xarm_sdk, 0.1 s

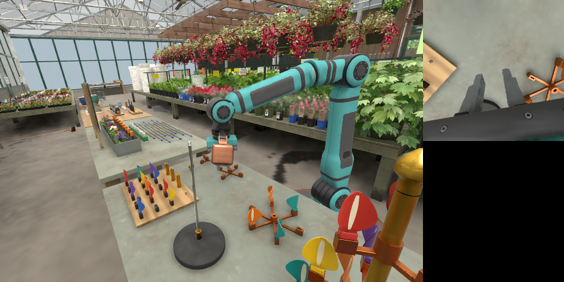R 509 -355 148, -1 2 -100, -60 80 3, 29. Base. Camera 1072 18 509, -75 -56 -35, -58 81 -5
arm.set_servo_cartesian([509.1, -355.1, 147.9, 178.6, 0.1, -143.1])
arm.set_gripper_position(225)
base.move(0.0, 0.0, 0.0)

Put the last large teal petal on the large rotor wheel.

arm.set_servo_cartesian([529.9, -423.2, 146.5, 179.5, 0.1, -136.6])
